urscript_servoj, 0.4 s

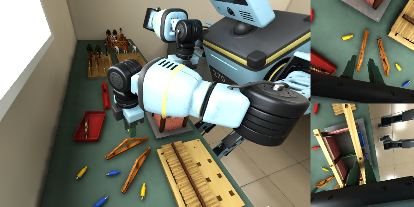R joints 137 15 -85 113 107 -92 9, 374 -2 969, -1 0 -100, -100 0 1, 13. L joints 130 22 -99 72 -81 88 -116, 613 134 895, -1 0 -100, -25 97 0, 30. Torso joints 338. Base. Camera 664 473 1281, -29 -73 -62, -94 32 7
servoj([2.3843, 0.2585, -1.4861, 1.9682, 1.8667, -1.6134, 0.1536]) # right
rq_move(225) # right
servoj([2.2750, 0.3834, -1.7211, 1.2651, -1.4073, 1.5278, -2.0191]) # left
rq_move(185) # left
set_torso([0.338])
set_base([0.000, 0.000, 0.0000])

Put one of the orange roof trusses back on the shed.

servoj([2.3540, 0.1840, -1.5359, 1.9395, 1.8123, -1.5591, 0.1851]) # right
rq_move(234) # right
servoj([2.2599, 0.3726, -1.7272, 1.2236, -1.4210, 1.5159, -2.0406]) # left
